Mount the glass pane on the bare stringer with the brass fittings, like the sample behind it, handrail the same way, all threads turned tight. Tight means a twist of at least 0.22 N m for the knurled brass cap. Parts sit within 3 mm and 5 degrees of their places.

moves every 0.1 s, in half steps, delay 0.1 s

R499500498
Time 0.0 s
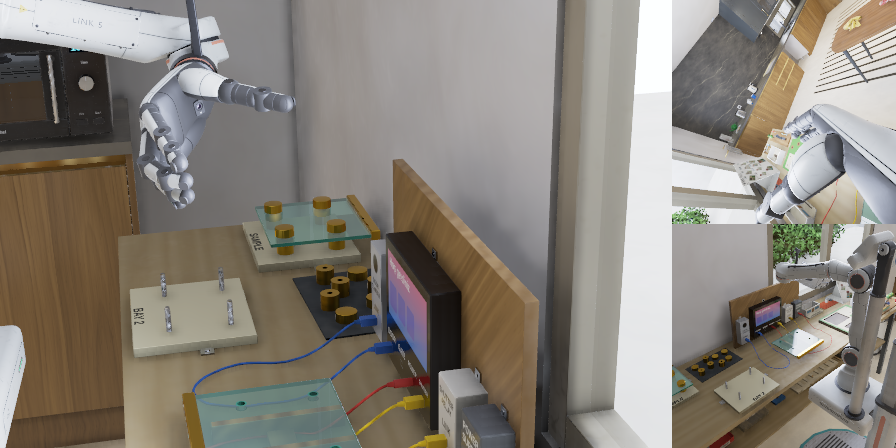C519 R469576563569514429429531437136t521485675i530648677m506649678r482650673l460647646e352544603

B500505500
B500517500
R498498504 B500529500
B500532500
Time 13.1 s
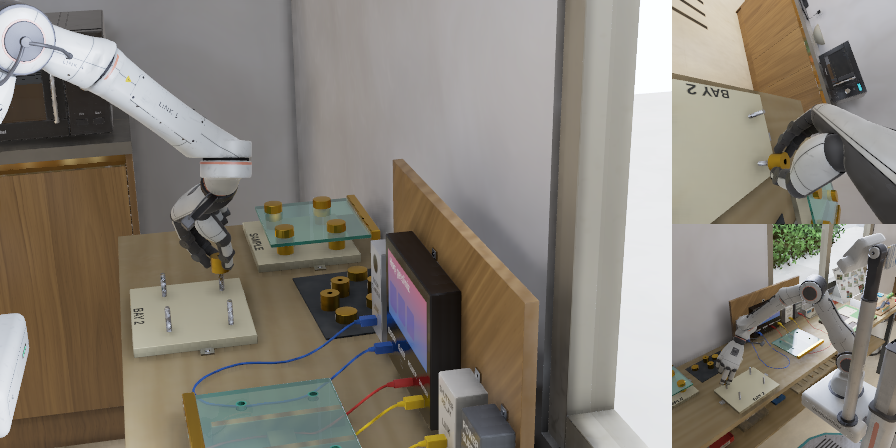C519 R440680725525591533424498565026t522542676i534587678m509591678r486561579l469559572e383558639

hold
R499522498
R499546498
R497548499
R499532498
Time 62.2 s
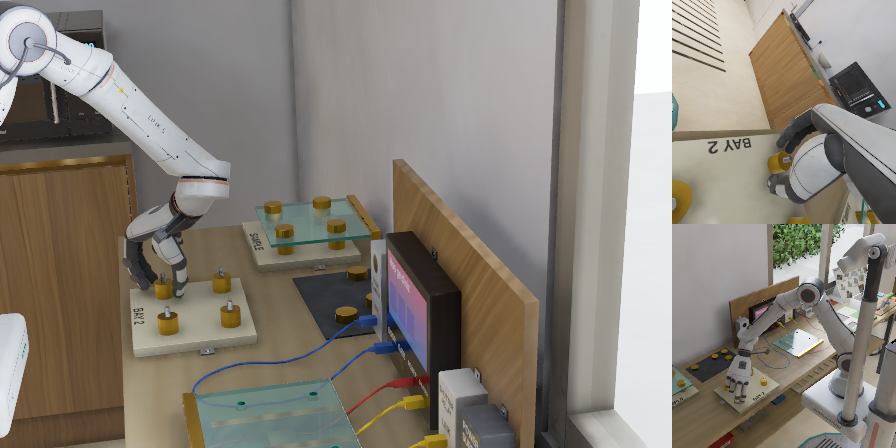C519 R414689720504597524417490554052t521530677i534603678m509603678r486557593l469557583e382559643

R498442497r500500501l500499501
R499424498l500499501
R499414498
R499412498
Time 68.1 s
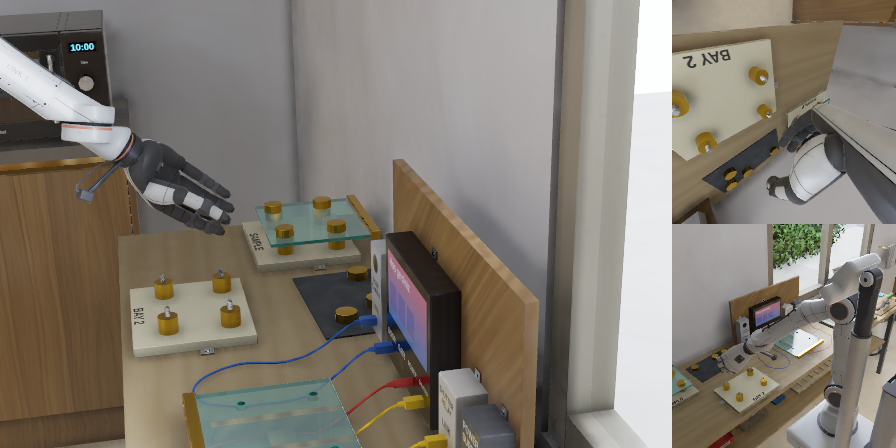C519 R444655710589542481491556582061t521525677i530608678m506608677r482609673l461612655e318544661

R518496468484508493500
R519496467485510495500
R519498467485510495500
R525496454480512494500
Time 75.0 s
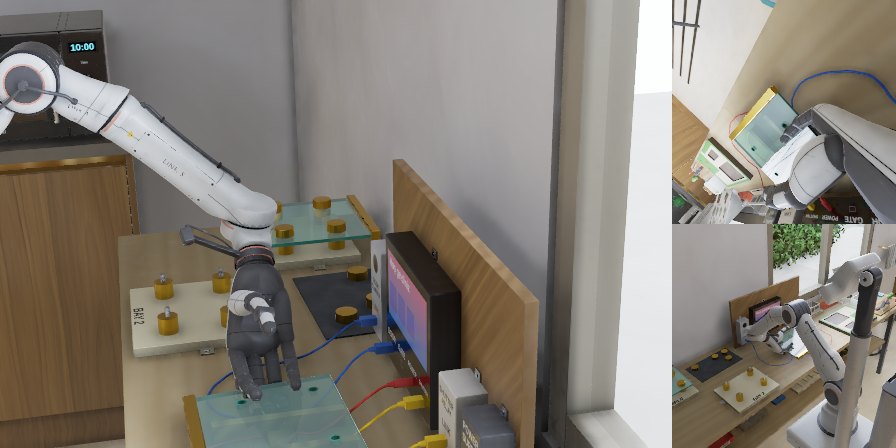C519 R471675608530503405485599498099t521511677i529617679m504644677r481639671l463613658e380578663

Ri501513499m502449493r503464497l497526492
Ri501514498m502448492r503462497l496530491
Ri501516498r503461496l496529491
Ri501517498m502448492r503459496l496531490
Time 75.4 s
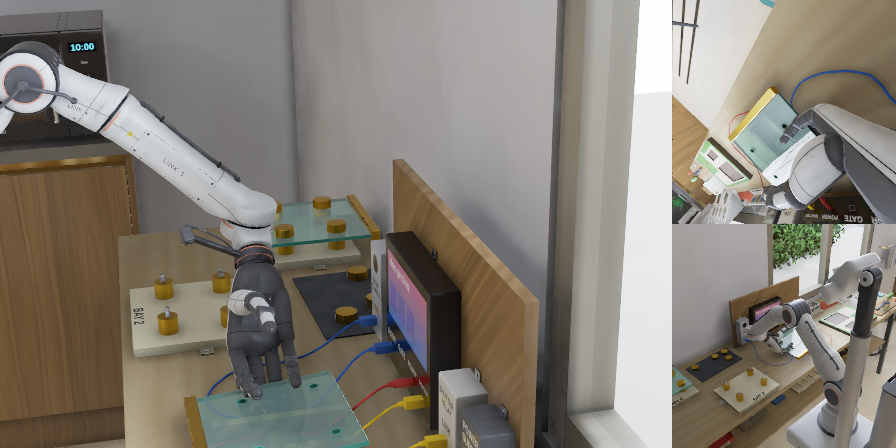C519 R471675608530503405485599498096t521511677i530615678m504641678r480636671l463611658e380578663

Ri501521498m503448491r504458496
Ri501522497r504456496l495532490
Ri501523497r504455496l495532491
Ri500525497l494534490
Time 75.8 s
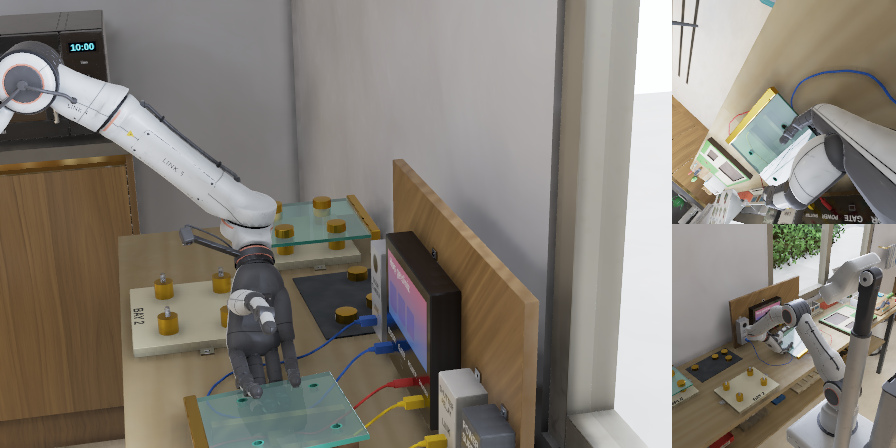C519 R471674608530503405485599498095t521511677i530614678m505640678r481635671l464610657e379578663

Ri500527497l493536490
Ri500528497l493536489
Ri500529496l492537489
Ri500530496l492538488
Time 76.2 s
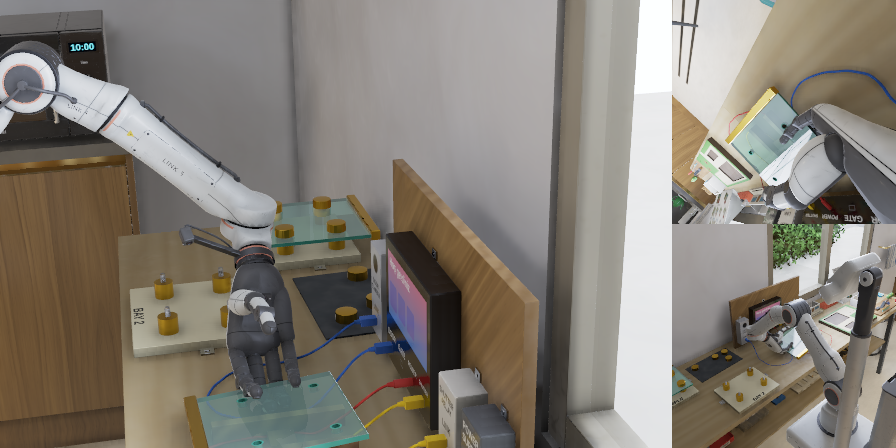C519 R471674608530503405485599498096t521511677i530615678m505641678r481636671l464610657e379578663

Ri500531495m502448491l491539488
Ri500532495l491540487
Ri500533495l490541486
Ri500534495
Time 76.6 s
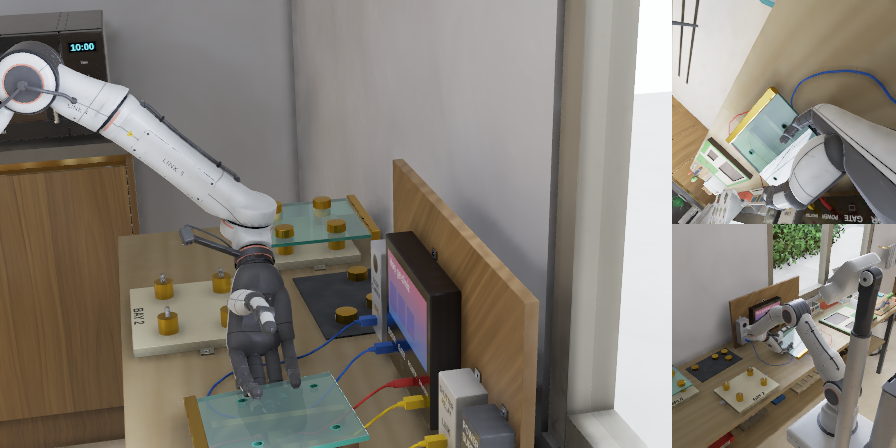C519 R471674608530503405485599498097t521511677i530616678m505641677r481636671l464611657e379578663

Ri500535494m503448492l491540487
Ri500535493m503448492r505451495l489543483
Ri500535493m503448492
Ri500535493m503448492l489542484
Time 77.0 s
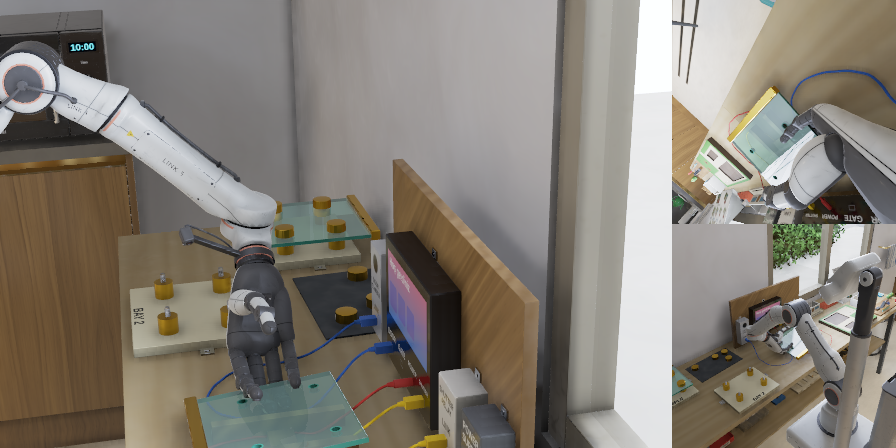C519 R471674608530503405485599498099t521511677i530618679m505643677r481637671l464612658e379578663

Ri500536493
Rm503445492
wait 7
Ri499535493
hold
hold
hold
hold
hold
Rl488541485
hold
Ri498534492m504448492l488541485
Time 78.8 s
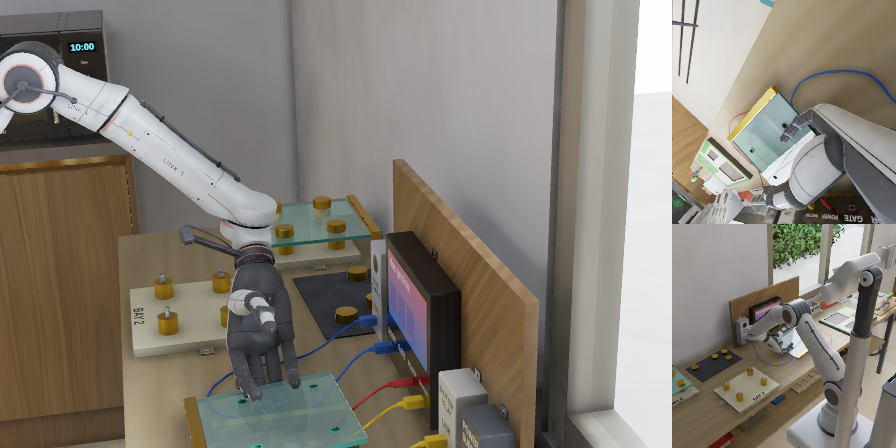C519 R471674608530503405485599498099t521511677i530619679m505643677r481637671l465612657e380578663

Rl489540486
R499492498494500501500l488540486
R502484496498500504500i498535493m503448492
R503476493501500506500i498535493m503448493
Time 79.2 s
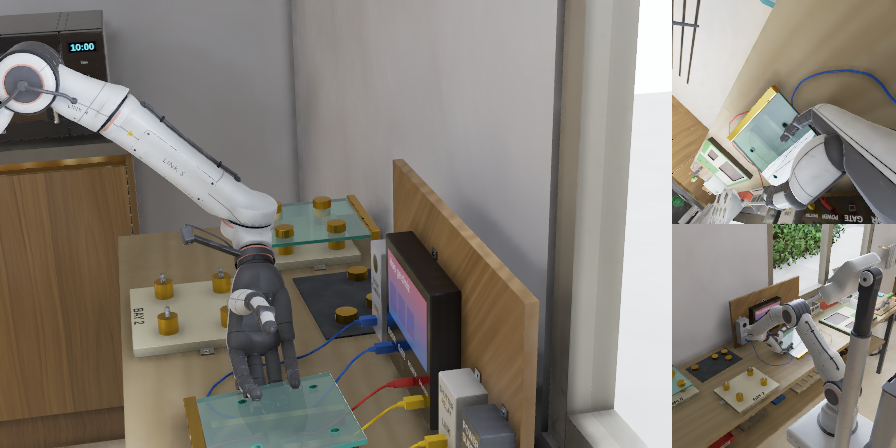C519 R472674608530504405484599499100t521511677i530620678m505644677r481639671l465613657e379578663

R504472491503502508500i498535493
R505472492504502510500
R505474492503502508500i498535493
R503478493499502506500i498535493
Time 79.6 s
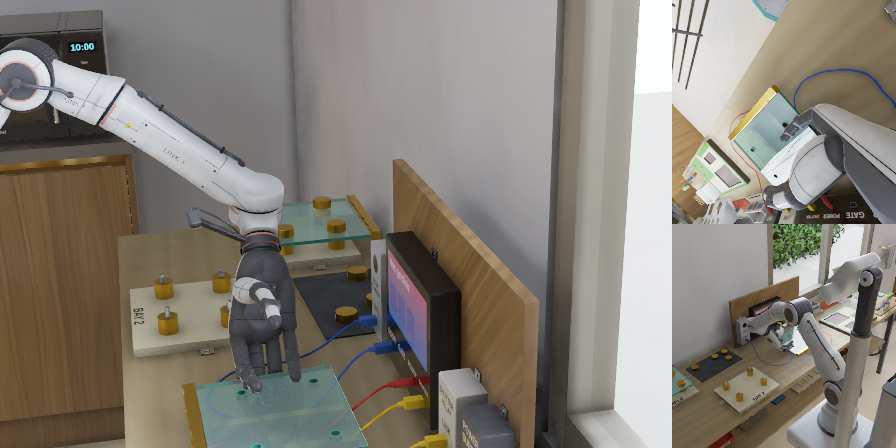C519 R473670606529513405478597506101t521511677i530620678m505645677r481639671l465614657e378576661

R500488496497500502500i498536493
hold
R497494502494500501500
Rr505448496
